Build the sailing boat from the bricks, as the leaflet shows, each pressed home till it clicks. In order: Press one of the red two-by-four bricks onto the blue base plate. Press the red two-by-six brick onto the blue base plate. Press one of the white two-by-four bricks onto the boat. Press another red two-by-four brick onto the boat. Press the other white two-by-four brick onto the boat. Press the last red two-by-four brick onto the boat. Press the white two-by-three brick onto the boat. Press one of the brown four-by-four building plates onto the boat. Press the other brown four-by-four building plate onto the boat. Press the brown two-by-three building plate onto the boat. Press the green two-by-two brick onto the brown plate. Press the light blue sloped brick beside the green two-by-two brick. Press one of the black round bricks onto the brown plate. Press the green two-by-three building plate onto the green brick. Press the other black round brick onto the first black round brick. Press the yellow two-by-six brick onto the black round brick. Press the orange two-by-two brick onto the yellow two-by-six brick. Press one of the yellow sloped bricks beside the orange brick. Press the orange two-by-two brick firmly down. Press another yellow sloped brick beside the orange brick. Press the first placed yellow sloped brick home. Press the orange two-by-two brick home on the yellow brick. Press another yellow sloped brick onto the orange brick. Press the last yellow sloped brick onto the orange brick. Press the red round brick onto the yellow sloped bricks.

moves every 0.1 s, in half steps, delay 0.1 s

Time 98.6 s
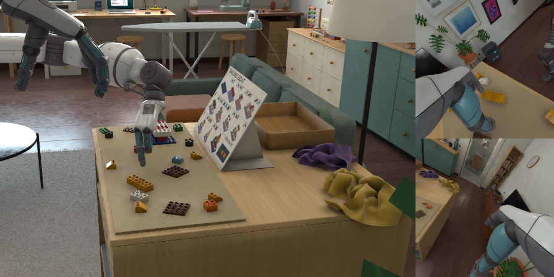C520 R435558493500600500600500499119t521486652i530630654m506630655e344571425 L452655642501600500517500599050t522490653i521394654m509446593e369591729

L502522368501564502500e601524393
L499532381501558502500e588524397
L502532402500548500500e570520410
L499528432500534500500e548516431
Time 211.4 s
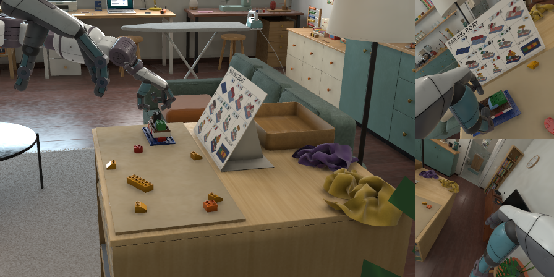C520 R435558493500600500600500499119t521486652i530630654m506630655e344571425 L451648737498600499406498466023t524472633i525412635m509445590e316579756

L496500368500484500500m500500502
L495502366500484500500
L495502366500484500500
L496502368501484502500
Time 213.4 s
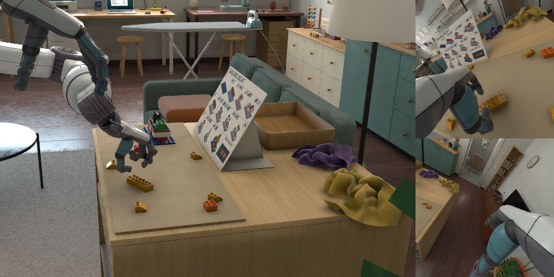C520 R435558493500600500600500499119t521486652i530630654m506630655e344571425 L446663636500600500429500430023t524472633i525412635m509445593e375603720

hold
L503506500
L507512502
L513526502
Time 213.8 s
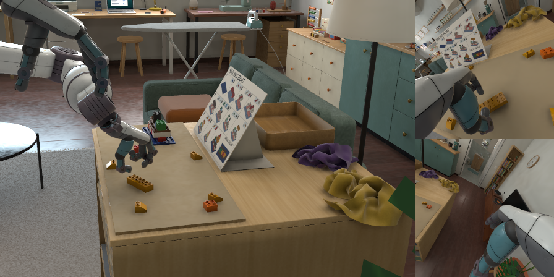C520 R435558493500600500600500499119t521486652i530630654m506630655e344571425 L447663636500600500429500430023t524472633i525412635m509445593e375603720

L517538504
L513548502
L507546502
L502532499
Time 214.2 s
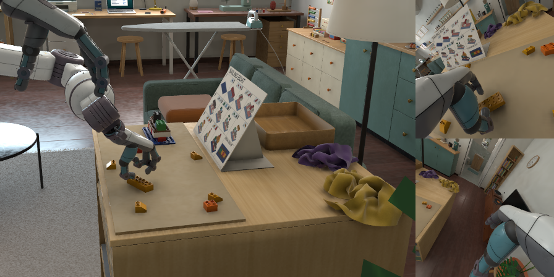C520 R435558493500600500600500499119t521486652i530630654m506630655e344571425 L449671637499600500429500430023t524472633i525412635m509445593e374607719

L500520500e500502497
hold
hold
hold
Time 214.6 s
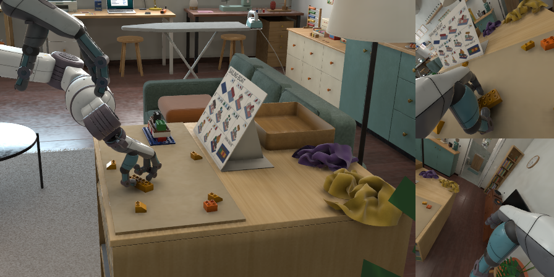C520 R435558493500600500600500499119t521486652i530630654m506630655e344571425 L450675637500600500429500430023t524472633i525412635m509445593e374607719

hold
hold
Lt500497500i500503500
Lt500493500i501507500
Lt500490500i501510500
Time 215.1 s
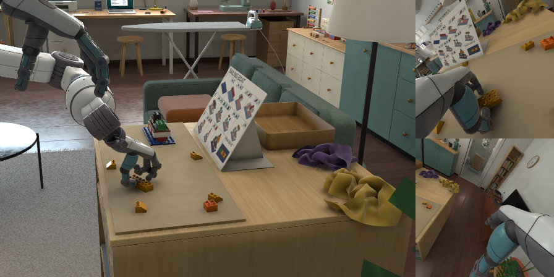C520 R435558493500600500600500499119t521486652i530630654m506630655e344571425 L449675637500600500429500430018t524469633i525415635m509445593e374607719

Lt500490500i501510500
Lt500502500i500502499
Lt501497497i501506496m500500497
Lt501491495i502512493m500501496
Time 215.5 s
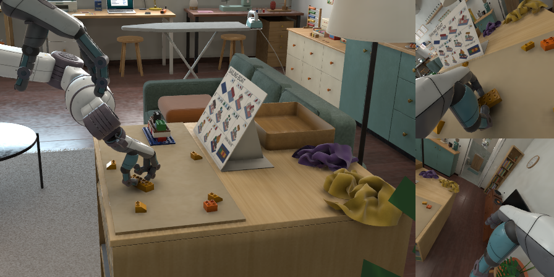C520 R435558493500600500600500499119t521486652i530630654m506630655e344571425 L449674637500600500429500430014t524467633i526420635m509445592e374607719

Lt501488495i502512494
Lt502485495i503515495m500500496
Li503515494m500500496
L500498500m500500496
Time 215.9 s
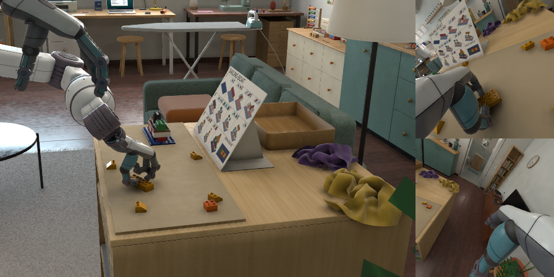C520 R435558493500600500600500499119t521486652i530630654m506630655e344571425 L449674637500600500429500430013t525466633i527420635m509446587e374607719

L500494500m500500496
L499476508
L500450524500502500500m500500496
L502426551500506500500
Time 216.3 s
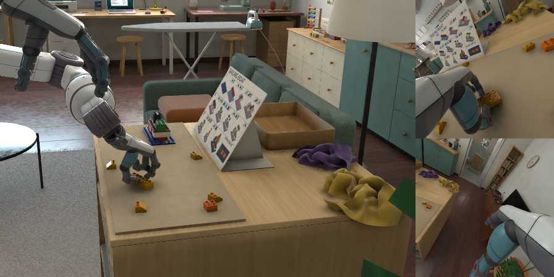C520 R435558492500600500600500499119t521486652i530630654m506630655e344571425 L449670638500600500428500430013t525466634i527420635m509446582e373605720

L503410582500510500500m500499497e450440565
L503410609500512500500e430432580
L503420625500514500500e412436585
L501444632498516501500e401452579
